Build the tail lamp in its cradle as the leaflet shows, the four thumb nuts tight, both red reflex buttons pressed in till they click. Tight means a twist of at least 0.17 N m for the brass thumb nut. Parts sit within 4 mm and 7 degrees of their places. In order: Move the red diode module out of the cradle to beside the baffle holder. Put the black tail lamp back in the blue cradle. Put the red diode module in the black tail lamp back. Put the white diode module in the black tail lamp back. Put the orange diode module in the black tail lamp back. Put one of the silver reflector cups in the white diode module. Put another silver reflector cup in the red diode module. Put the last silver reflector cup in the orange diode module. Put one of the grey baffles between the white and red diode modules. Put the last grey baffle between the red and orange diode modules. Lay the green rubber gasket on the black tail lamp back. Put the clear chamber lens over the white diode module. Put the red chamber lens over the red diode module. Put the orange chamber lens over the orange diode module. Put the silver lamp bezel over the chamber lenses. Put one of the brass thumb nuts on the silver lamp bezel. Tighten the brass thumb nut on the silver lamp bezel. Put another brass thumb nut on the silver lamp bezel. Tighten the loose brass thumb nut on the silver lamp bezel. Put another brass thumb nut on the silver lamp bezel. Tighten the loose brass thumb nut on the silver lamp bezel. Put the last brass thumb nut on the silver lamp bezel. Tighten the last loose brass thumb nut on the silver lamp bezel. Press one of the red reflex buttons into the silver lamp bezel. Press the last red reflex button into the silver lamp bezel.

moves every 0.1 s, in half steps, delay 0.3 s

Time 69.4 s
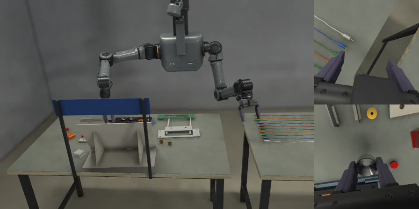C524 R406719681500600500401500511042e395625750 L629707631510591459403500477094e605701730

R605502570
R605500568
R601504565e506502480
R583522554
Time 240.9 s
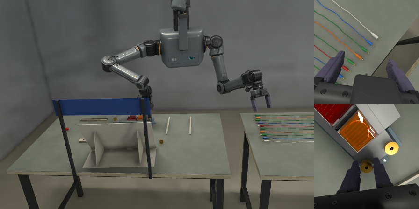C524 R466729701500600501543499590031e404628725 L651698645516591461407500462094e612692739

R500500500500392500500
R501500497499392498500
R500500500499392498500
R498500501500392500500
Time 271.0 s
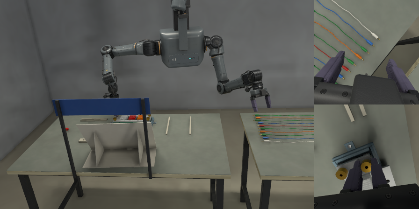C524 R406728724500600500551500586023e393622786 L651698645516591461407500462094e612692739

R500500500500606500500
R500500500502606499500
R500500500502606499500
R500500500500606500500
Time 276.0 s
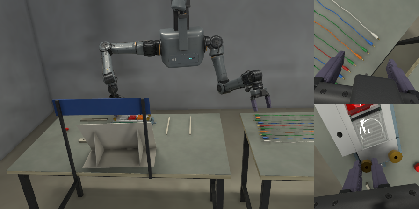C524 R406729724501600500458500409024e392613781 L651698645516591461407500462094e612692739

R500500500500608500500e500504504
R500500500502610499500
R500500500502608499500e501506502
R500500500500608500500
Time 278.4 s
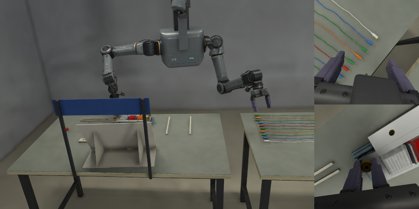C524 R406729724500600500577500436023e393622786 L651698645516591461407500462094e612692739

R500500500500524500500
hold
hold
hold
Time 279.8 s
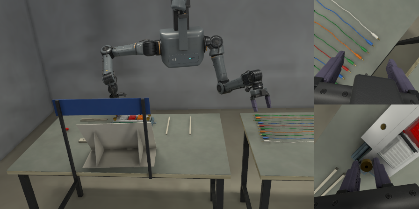C524 R406729724500600500586500450031e393621785 L651698645516591461407500462094e612692739

R500500500500392500500
R500500500500394500500e500498500
R500500500500392500500
R500500500499392498500
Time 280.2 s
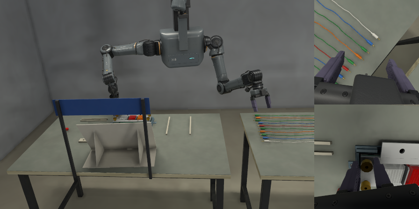C524 R406729724500600500595500530031e393619784 L651698645516591461407500462094e612692739

R500500500500392500500
R500500500498392501500e501498502
R502500499498392501500
R501500502500392500500
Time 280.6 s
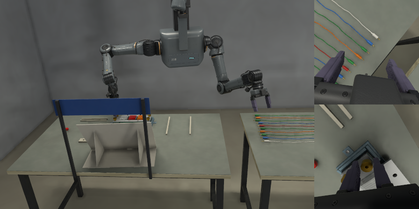C524 R406729724501600500542499591031e393617783 L651698645516591461407500462094e612692739

R500500500500392500500
R499500498500392500500e500498500
R500500500500392500500
R500500500500392500500
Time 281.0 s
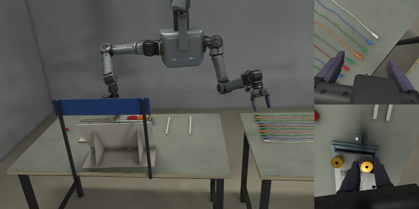C524 R406729724500600500461500592031e392616782 L651698645516591461407500462094e612692739

R500500500500392500500
R500500500499392498500e498496501
R500500500499392498500
R498500501498392501500
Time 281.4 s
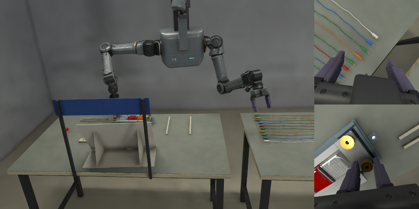C524 R406729724500600500406500533031e392615781 L651698645516591461407500462094e612692739

R500500500498392501500e499496498
R500500500500392500500
R500500500500392500500
R500500500500398500485e499498498
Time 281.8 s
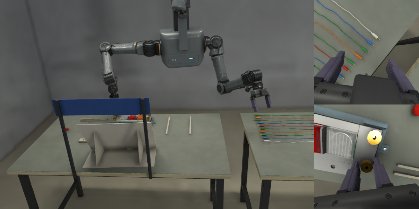C524 R406729724500600500412500452031e392614781 L651698645516591461407500462094e612692739

R500500500500424500500
R500500500500456500500
R501500502500502500500
R500500500500546500500
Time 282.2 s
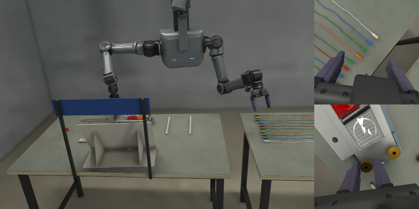C524 R406729724500600500471500404031e392613781 L651698645516591461407500462094e612693739

R500500500500580500500
R500500500500600500500e498508505
R500500500500608500500
R500500500500608500500
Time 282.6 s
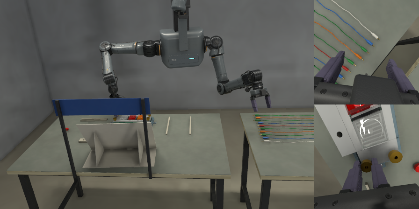C524 R406729724500600500459500409024e392613780 L651698645516591461407500462094e612693739

R500500500500608500500e499506507
R500500500500608500500
R500500500500608500500
R500500500500608500500e501506506
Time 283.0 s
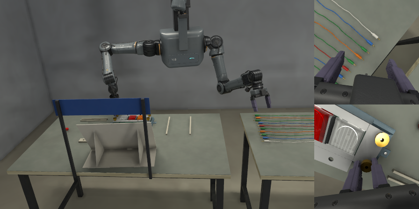C524 R406729724500600500405500468024e392615782 L651698645516591461407500462094e612692739

R500500500502608499500
R500500500502608499500
R500500500500608500500e501504506
R500500500500608500500
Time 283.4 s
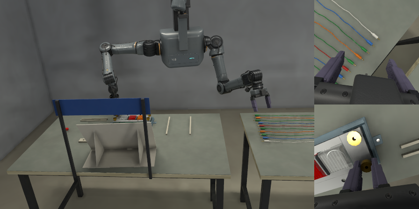C524 R406729724500600500413500549024e392616782 L651698645516591461407500462094e612692739

R500500500500608500500e501506506
R500500500500608500500
R500500500500610500500e503510505
R500500500500608500500
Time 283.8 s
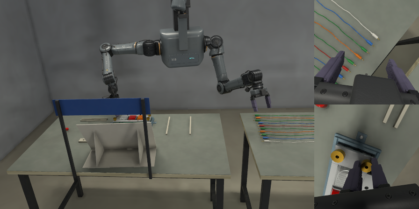C524 R406729724501600500477500597024e392617783 L651698645516591461407500462094e612692739

R500500500502608499500
R500500500502608499500e501508502
R500500500500608500500
R500500500500608500500e502510508
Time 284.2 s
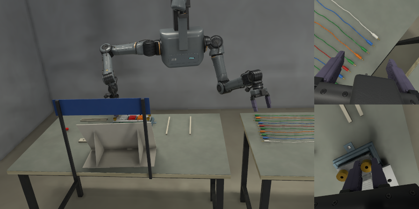C524 R406729724500600500556500583024e393618784 L651698645516591461407500462094e612692739

R500500500500608500500
R500500500500610500500
R500500500500610500500e502508504
R500500500500608500500
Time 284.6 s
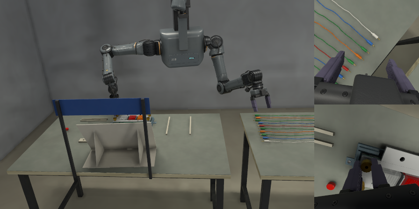C524 R406729724500600500599500514024e393620785 L651698645516591461407500462094e612692739

R500500500502608499500e502512504
R500500500502602499515
R500500500500576500508
R500500500500548500500
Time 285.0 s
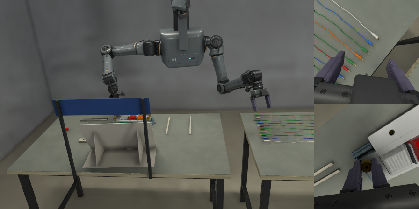C524 R406729724500600500576500435024e393622786 L651698645516591461407500462094e612692739

R500500500500524500500
hold
hold
hold
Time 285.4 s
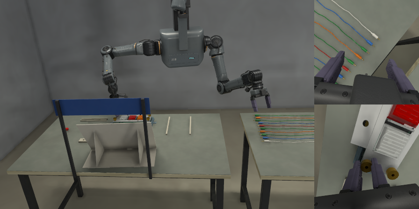C524 R406729724501600500535500406024e393623786 L651698645516591461407500462094e612692739

hold
hold
R500500500500474500500e501504502
R500500500500446500500
R500500500500424500500
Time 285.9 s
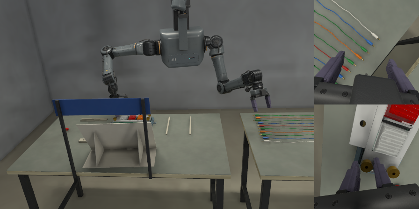C524 R406729724500600500534500406032e393623786 L651698645516591461407500462094e612692739

R500500500500408500500e498492496
R500500500500402500500
R500500500500400500500
R500500500500398500500e498494496
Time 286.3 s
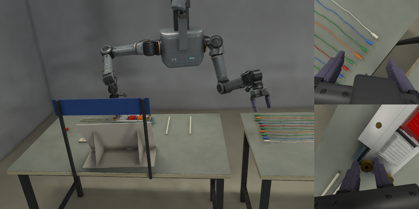C524 R406729724500600500579500438032e393622786 L651698645516591461407500462094e612692739

R499500498498398501500
R500500500498400501500
R500500500500400500500e499494498
R500500500500398500500
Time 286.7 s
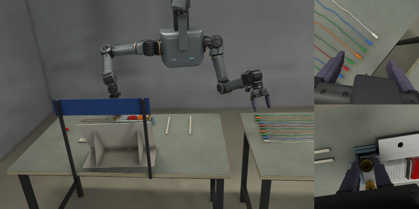C524 R406729724500600500599500511032e393620785 L651698645516591461407500462094e612692739

R500500500500400500500
R501500502500400500500e500496496
R500498500500400500500
R500500500500400500500
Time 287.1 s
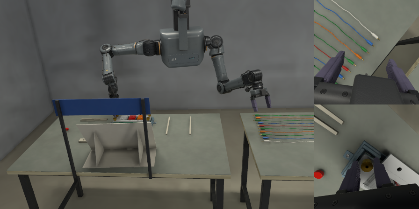C524 R406729724500600500563500577032e393618784 L651698645516591461407500462094e612692739

R500500500500398500500e500498500
R500500500500398500500
R500500500500400500500
R500500500500400500500
